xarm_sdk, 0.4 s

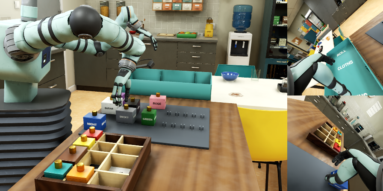R 410 -289 121, 0 0 -100, -59 -81 0, 37, tips 13 15 105, 19 64 105, 5 64 105. L 565 243 240, 0 0 -100, -100 0 0, 81, tips 13 10 103, 18 -89 104, 3 -90 105. Base. Camera 358 -1286 438, 12 95 -28, 99 -12 1
right.set_servo_cartesian([410.3, -289.3, 121.3, 179.9, -0.2, -36.2])
right.set_gripper_position(391)
right.move_thumb(12.7, 14.7, 104.8)
right.move_index(19.5, 64.3, 105.0)
right.move_middle(5.3, 64.4, 105.4)
left.set_servo_cartesian([565.3, 242.7, 240.0, 179.8, 0.1, -90.0])
left.set_gripper_position(850)
left.move_thumb(12.8, 10.3, 103.3)
left.move_index(17.8, -89.0, 104.3)
left.move_middle(3.5, -89.5, 105.3)
base.move(0.0, 0.0, 0.0)

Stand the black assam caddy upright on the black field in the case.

right.set_servo_cartesian([442.1, -185.9, 117.8, 180.4, -0.2, -35.4])
right.move_thumb(12.9, 14.7, 104.8)
right.move_index(19.5, 64.4, 105.0)
right.move_middle(5.2, 65.1, 105.5)
left.set_servo_cartesian([565.1, 243.1, 240.0, 179.8, 0.1, -90.0])
base.move(0.1, 0.1, 0.0)
